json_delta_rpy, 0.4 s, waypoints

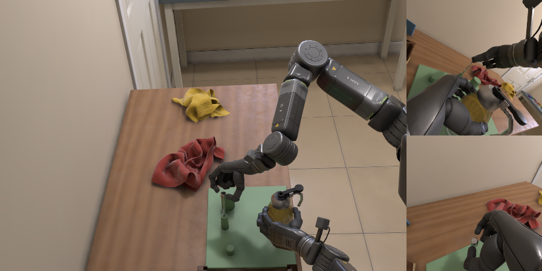R 590 -184 144, 45 35 -82, 61 -79 0, 15, tips 17 26 106, 17 67 108, 7 44 74, -10 40 66, -21 39 59. L 437 -126 106, -21 -95 -25, -98 21 1, 65, tips 15 -8 125, 21 -85 125, 4 -91 125, -13 -88 122, -27 -84 109. Camera 711 711 1164, -7 -75 -66, -98 16 -8

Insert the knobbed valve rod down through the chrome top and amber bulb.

{"right": {"position": {"x": 0.3, "y": 0.2, "z": -4.4}, "rotation": {"roll": -0.1, "pitch": -0.1, "yaw": 0.0}, "grip": 0.08, "thumb": {"thumb_x": 0.3, "thumb_y": 3.6, "thumb_z": 0.0}, "index": {"index_x": 1.2, "index_y": -7.6, "index_z": 0.1}, "middle": {"middle_x": 0.0, "middle_y": 0.0, "middle_z": 0.1}, "ring": {"ring_x": -0.1, "ring_y": 0.0, "ring_z": 0.1}, "little": {"little_x": 0.5, "little_y": -0.7, "little_z": 0.8}}, "left": {"position": {"x": 0.0, "y": -0.2, "z": -0.4}, "grip": 0.53, "thumb": {"thumb_x": 0.5, "thumb_y": -36.2, "thumb_z": -6.3}, "index": {"index_x": -0.8, "index_y": 20.8, "index_z": -2.3}, "middle": {"middle_x": -0.3, "middle_y": 10.3, "middle_z": -0.6}, "ring": {"ring_x": 0.7, "ring_y": 4.6, "ring_z": 0.0}}}
